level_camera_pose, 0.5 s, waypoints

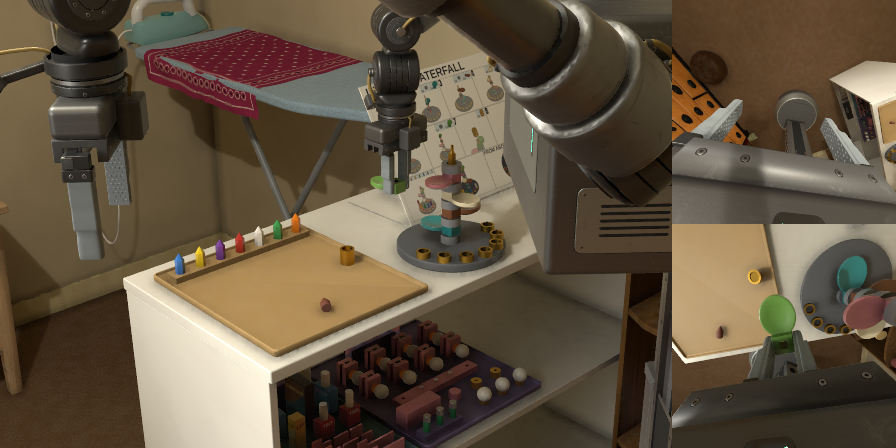R 85 728 1822, -1 100 0, 75 1 66, 26. L -220 387 908, 0 100 0, 2 0 100, 110. Camera 1688, -1 40 92, 100 3 0
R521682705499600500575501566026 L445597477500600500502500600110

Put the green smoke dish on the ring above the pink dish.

R542668725500600500577500564001
